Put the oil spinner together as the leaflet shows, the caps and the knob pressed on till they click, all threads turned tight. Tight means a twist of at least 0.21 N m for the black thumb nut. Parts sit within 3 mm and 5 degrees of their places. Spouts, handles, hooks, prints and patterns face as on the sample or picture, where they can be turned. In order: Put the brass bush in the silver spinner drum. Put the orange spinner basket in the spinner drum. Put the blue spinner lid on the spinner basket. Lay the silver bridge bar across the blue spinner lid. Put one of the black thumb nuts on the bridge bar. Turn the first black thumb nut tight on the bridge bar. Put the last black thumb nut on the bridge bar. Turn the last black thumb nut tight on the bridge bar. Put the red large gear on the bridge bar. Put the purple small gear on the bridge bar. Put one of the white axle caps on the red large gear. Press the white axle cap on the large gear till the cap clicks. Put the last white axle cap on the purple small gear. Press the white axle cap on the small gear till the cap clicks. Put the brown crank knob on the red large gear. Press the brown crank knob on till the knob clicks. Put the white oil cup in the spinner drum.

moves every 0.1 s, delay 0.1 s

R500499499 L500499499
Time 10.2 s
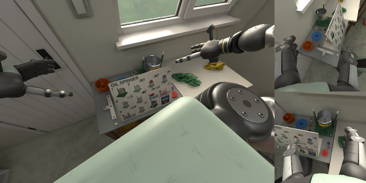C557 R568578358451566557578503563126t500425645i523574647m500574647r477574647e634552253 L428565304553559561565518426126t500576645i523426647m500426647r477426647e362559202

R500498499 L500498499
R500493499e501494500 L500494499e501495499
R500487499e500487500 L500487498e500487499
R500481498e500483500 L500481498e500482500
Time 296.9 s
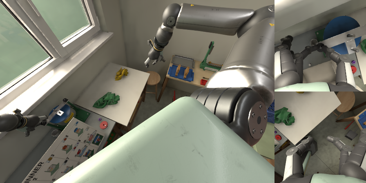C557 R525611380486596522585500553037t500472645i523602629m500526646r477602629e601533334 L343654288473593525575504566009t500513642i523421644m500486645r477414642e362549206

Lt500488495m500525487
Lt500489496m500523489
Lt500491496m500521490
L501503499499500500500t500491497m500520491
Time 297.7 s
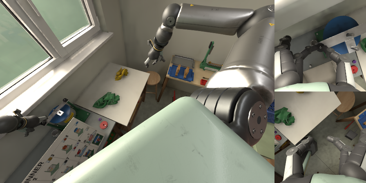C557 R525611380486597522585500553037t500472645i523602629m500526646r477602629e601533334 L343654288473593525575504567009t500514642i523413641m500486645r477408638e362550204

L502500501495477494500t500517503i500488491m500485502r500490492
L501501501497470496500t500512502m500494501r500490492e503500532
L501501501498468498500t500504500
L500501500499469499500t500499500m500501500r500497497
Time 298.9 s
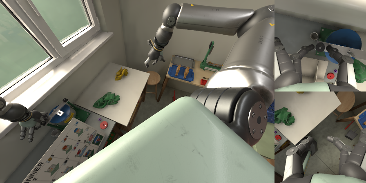C557 R525611379486597522585500553037t500472645i523602629m500526646r477602629e601533333 L344655288472596503525504597030t500525645i523397629m500477647r477397629e364551221

L500500499500502500500t500495500m500506500
L500499498500503500500t500495500
L501499498500505500500t500494498i500501501m500510496r500502502
L500500499500510500500t500486494i500504503m500523489r500506505
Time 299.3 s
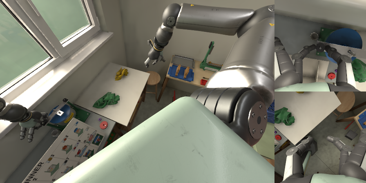C557 R525611379486597522585500553037t500472645i523602629m500526646r477602629e601533333 L343655288473596504528504596023t500522645i523397629m500480648r477397629e364551220

L500500499500514500500t500479490i500507506m500532483
L501499498500517500500t500480491i500506505m500531484r500506505
L501499498500518501500t500478490i500506505m500533482r500506505
L502499498501517501500i500506505m500533482r500506505
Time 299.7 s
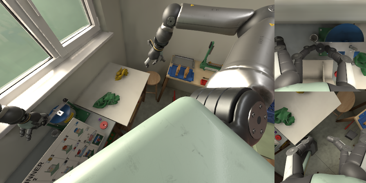C557 R525611379486597522585500553037t500472645i523602629m500526646r477602629e601533333 L343655288474596511550504587020t500520644i523404635m500483646r477404635e363550215

L503499497501517501500i500507505m500532483r500507505
L503499496502517503500r500506504
L503499496503517504500
L503499495505516505500t500478490i500503502r500504502
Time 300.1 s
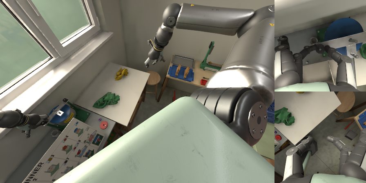C557 R525611379486597522585500553037t500472645i523602629m500526646r477602629e601533333 L343655288474595519567504574019t500520644i523410640m500483646r477411640e363550210

L502499496506514505500r500504502
L501499497504509504500r500504502
Lr500505502
hold
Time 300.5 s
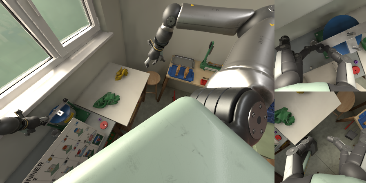C557 R525610379486597522585500553037t500472645i523602629m500526646r477602629e601533334 L344655288472592529578504563019t500520644i523413641m500483645r477415642e362551203

Lr500505502
L501498498t500483493m500525489
L501497498499499498500t500494498m500509497r500499500
L502496498498496497500t500501500m500500501r500497499
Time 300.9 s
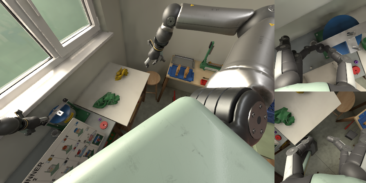C557 R525611379486597522585500553037t500472645i523602629m500526646r477602629e601533333 L344655287472592528577504563019t500520644i523413641m500483646r477421644e362551202

L502495499496491496500m500499500e500495518
L502495500495486495500e501495525
L501496501496478495500t500500499m500500499e502497528
L501498501497471495500t500502499m500498499
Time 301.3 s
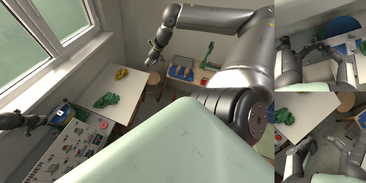C557 R525610379486597522585500553037t500472645i523602629m500526646r477602629e601533334 L344654287475595517562503578023t500522644i523413641m500481646r477418643e362549211

L500500501498467497500t500503500
L500503501499469499500t500502500
L500502500500481500500t500500501
L500500499500493500500i500499499r500499499
